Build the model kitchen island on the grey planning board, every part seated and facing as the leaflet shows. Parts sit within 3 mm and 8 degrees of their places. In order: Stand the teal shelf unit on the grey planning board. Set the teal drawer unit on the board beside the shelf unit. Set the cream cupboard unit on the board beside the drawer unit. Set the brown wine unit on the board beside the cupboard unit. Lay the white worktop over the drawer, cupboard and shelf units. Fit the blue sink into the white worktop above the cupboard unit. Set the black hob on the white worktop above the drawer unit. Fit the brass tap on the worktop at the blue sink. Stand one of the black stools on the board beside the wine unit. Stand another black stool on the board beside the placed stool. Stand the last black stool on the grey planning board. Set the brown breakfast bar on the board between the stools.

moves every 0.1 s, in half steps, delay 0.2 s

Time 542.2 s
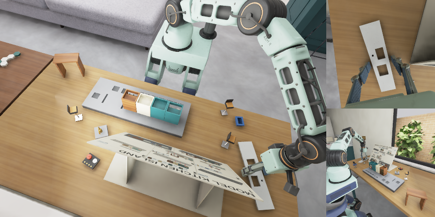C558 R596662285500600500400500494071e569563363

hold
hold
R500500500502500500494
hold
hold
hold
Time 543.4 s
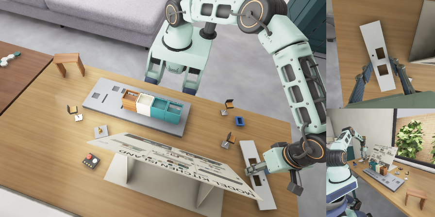C558 R596657285500600500400500494058e569562364

R493400515500504500500
R475416545500512500500
R458442576500520500500
R446466599500536500500
R441482607502550502500
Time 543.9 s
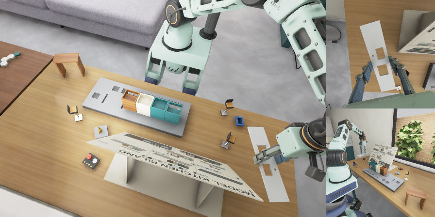C558 R594635289500600500400500498058e566548372

R440492610502560502500
R439494608502564502500
R431492605502566502500
R421492597502566502500
R411492586502566502500
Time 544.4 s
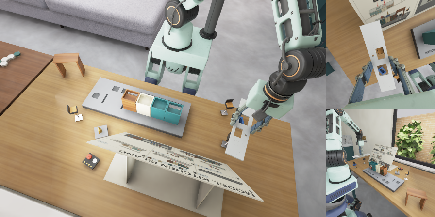C558 R576630320501600499413501549058e558524396

R401492576502566502500
R393492561502566502500
R386492548502566502500
R384492532500566502500
R378492521500566502500
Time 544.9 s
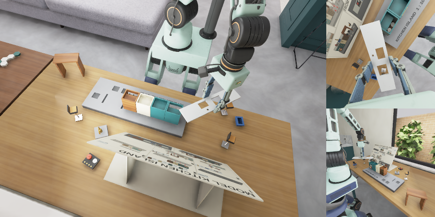C558 R550628341501600499458501591058e541513415

R374492511500564502500
R375494505500560502500
R381498504500550502500e502502486
R387502503500536502500e512506474
R409514501501522504500
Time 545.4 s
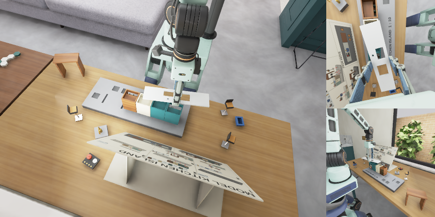C558 R520627345501600499511501599058e529511420

R429524502501510504500
R461528499
R484526499
R498516498
R500506500500502500500
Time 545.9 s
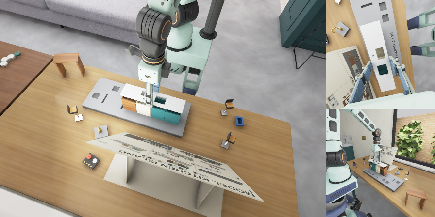C558 R498631346500600500530500595058e533513411

hold
R500498500
hold
R500504500
R500508500
R500508500
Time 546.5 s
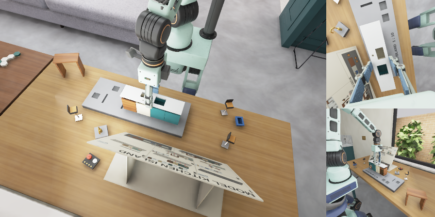C558 R498633346500600499530501595058e534513409

R500506500
R500506500
R500506500
R500504500
R502504500498500498500
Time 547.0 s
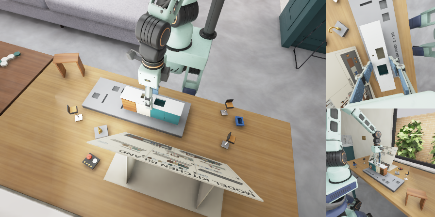C558 R497635346500600499530501595058e535514407

R502506500
R500506500500500500500
hold
R500506500
hold
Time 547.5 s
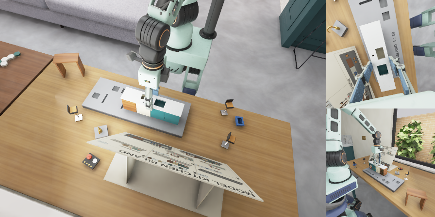C558 R498637346500600499530501595058e535514407

R500500500500500500500
hold
hold
hold
hold
hold
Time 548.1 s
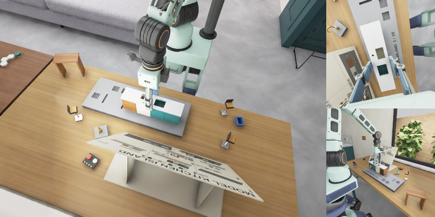C558 R498637346500600499530500595058e535514406

R500500500500500500512
hold
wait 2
R502494500
R504478499
R518466499498496500500
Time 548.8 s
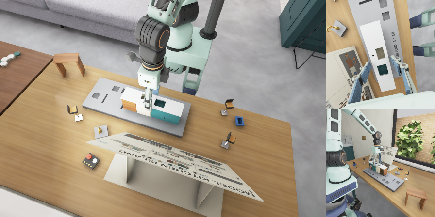C558 R498637346500600499530500595070e535514406

R554468497500488500500
R586476493500476500493
R606488492500458500500
R612498493500442500488
R612504491502434500500
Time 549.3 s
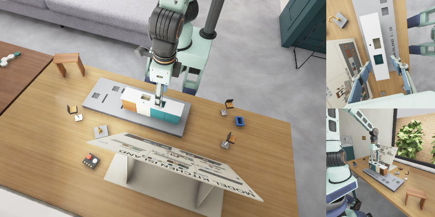C558 R508630345500600499521501598070e532512416

R610506491502430500496
R608508492500430498500
R606508492500430498497
R608506492500430498500
R608508492502432498500
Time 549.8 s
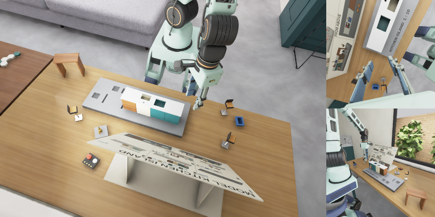C558 R539630343500600499461500592054e536512417

R608512492502432498500e549514479
R606516490500432498500e551516479
R606524490500430498500e551520475
R602534491500434498500e552524471
R594552492500446498500
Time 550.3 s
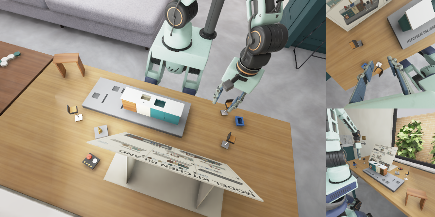C558 R569633341500600500413500549050e548515412

R580562494500460498500
R552568495500476498500
R528562497
R512548498
R502530500
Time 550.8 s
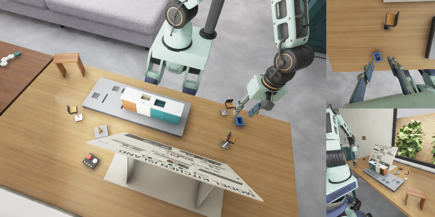C558 R592647340499600500400499506050e563524402

R498514500
hold
hold
R501510496500498500500
R505520493
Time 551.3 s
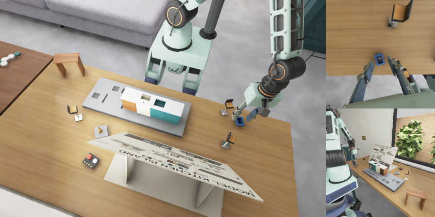C558 R593655339500600500400500506050e566527399

R505522495
R502518500
R500510500
hold
hold
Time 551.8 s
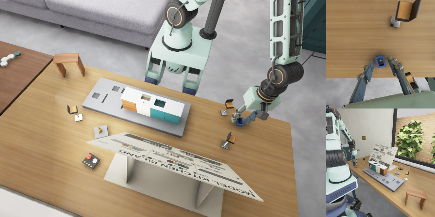C558 R594659338500600500400500505050e568529397

R500500500500500500477
hold
hold
hold
hold
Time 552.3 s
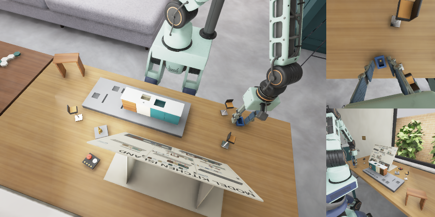C558 R594659338500600500400500505040e568529397

hold
R500500500500500500495
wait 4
R500486500
R500466500
R500444500
R496428501
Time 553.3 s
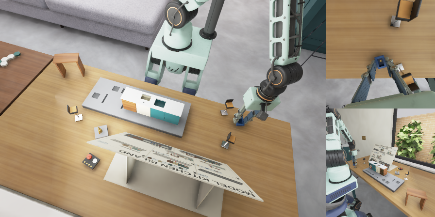C558 R594659338500600500400500505031e568529397

R476418502500496500500
R450420506500490500500
R417440510500478500500
R395462512500464502500
R385476514502456502500
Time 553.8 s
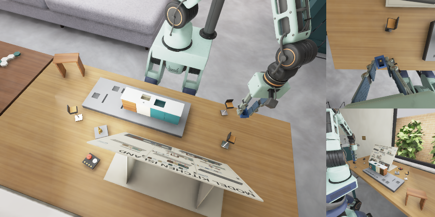C558 R589639339501600499400501501031e557520405

R381480514502450502500
R383482514500448502500
R383482514500448502500
R383482514500448502500
R381482514500448500500
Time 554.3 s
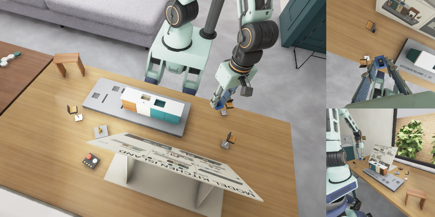C558 R557631342501600499408500460031e538513414

R383482514500448500500
R381482514500446502500
R382482512500446502500
R382484512500450502500
R386488511500458502500
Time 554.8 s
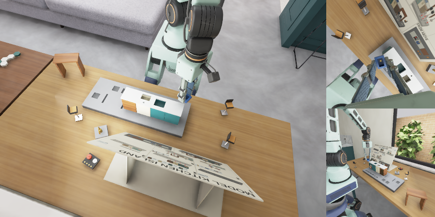C558 R525626346501600499438500422031e527511422

R395494512500468502500
R414508509498482502500
R434518507498492502500
R462526502500496502500e509504470
R488526500e512504474
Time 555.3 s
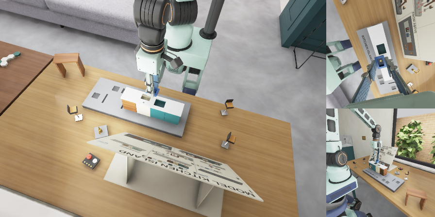C558 R498624349501600499467500406031e524511421

R500516498
hold
R500500500
hold
hold
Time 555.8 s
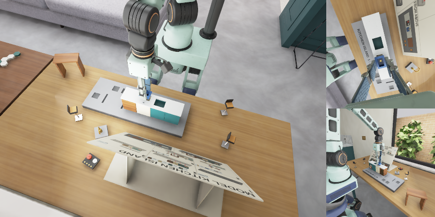C558 R491629350500600499469500405031e525512415

R502504500
R504506499
R502508500500500502500
R500506500
R500506502
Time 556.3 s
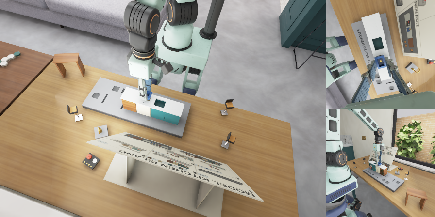C558 R491630350500600499469499405031e525512415

R500506502
R500506500
R500506498
R500508500
R500508500
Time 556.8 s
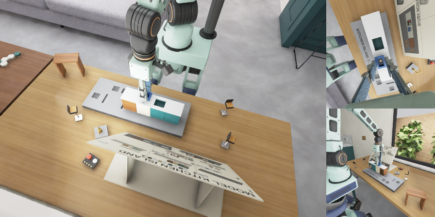C558 R491632350499600500469499405031e526512414

R500508500
R500508500
R500506500
R500504500
R500504500
